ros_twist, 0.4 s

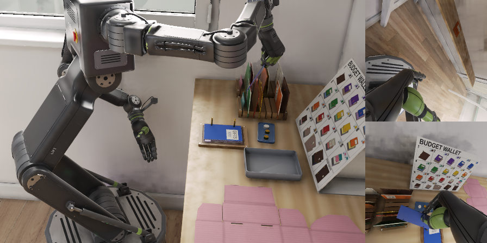R 525 -260 1016, -7 36 -93, 50 -80 -35, 0, tips 15 41 124, 16 53 126, 6 45 63, -10 42 56, -22 41 51. L 176 -23 607, -40 -91 -8, -52 15 84, 96, tips 15 12 123, 21 -106 124, 4 -106 125, -13 -107 122, -28 -104 102. Base. Camera -338 -1427 1616, 37 78 -51, 91 -41 3

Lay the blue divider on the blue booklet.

right_twist: {linear: {x: -0.109, y: -0.063, z: -0.010}, angular: {x: 0.38, y: 0.24, z: -0.54}}
right_gripper: {position: 0.000}
right_thumb: {thumb_x: 0.000, thumb_y: 0.000, thumb_z: 0.000}
right_index: {index_x: 0.000, index_y: 0.000, index_z: 0.000}
right_middle: {middle_x: 0.000, middle_y: 0.000, middle_z: 0.000}
right_ring: {ring_x: 0.000, ring_y: 0.000, ring_z: 0.000}
right_little: {little_x: 0.000, little_y: 0.000, little_z: 0.000}
left_twist: {linear: {x: -0.001, y: -0.001, z: 0.000}, angular: {x: 0.00, y: 0.00, z: 0.00}}
left_gripper: {position: 0.096}
left_thumb: {thumb_x: 0.000, thumb_y: 0.000, thumb_z: 0.000}
left_index: {index_x: 0.000, index_y: 0.000, index_z: 0.000}
left_middle: {middle_x: 0.000, middle_y: 0.000, middle_z: 0.000}
left_ring: {ring_x: 0.000, ring_y: 0.000, ring_z: 0.000}
left_little: {little_x: 0.000, little_y: 0.000, little_z: 0.000}
cmd_vel: {linear: {x: 0.000, y: 0.000}, angular: {z: 0.000}}
